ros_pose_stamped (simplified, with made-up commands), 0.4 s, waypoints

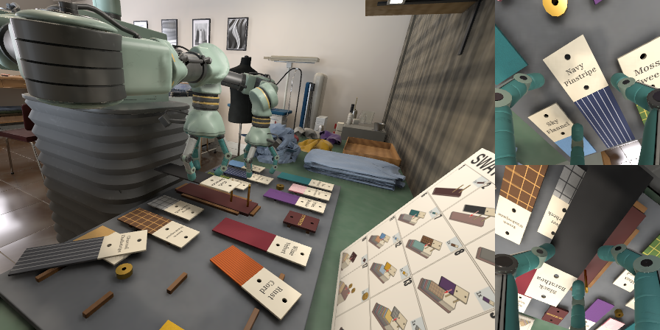R 374 -40 116, -1 -3 -100, 0 100 -3, 59, tips 0 -40 147, 31 19 146, -31 19 146. L 413 217 50, 0 0 -100, 0 -100 0, 92, tips 0 54 146, 47 -27 147, -47 -27 146. Base. Camera 693 -481 330, -39 86 -34, 90 44 8
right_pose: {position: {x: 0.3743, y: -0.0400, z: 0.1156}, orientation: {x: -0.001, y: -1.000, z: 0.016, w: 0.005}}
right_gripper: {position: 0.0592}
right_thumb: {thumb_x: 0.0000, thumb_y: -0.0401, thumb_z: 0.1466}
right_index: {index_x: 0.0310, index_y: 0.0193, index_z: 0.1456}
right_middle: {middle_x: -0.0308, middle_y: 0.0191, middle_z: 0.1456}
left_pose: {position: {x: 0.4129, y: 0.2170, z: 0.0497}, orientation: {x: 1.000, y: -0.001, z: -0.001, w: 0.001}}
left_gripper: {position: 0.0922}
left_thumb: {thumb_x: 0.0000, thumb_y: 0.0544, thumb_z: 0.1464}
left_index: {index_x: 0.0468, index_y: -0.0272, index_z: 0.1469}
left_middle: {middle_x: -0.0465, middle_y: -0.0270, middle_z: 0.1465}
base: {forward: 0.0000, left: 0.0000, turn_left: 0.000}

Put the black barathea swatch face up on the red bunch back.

right_pose: {position: {x: 0.3608, y: -0.0163, z: 0.1163}, orientation: {x: 0.000, y: -1.000, z: 0.014, w: 0.006}}
right_gripper: {position: 0.0445}
right_thumb: {thumb_x: 0.0000, thumb_y: -0.0354, thumb_z: 0.1456}
right_index: {index_x: 0.0298, index_y: 0.0167, index_z: 0.1450}
right_middle: {middle_x: -0.0295, middle_y: 0.0166, middle_z: 0.1451}
left_gripper: {position: 0.0926}
left_thumb: {thumb_x: 0.0000, thumb_y: 0.0544, thumb_z: 0.1463}
left_index: {index_x: 0.0470, index_y: -0.0275, index_z: 0.1469}
left_middle: {middle_x: -0.0466, middle_y: -0.0272, middle_z: 0.1466}
base: {forward: 0.0002, left: 0.0001, turn_left: 0.000}
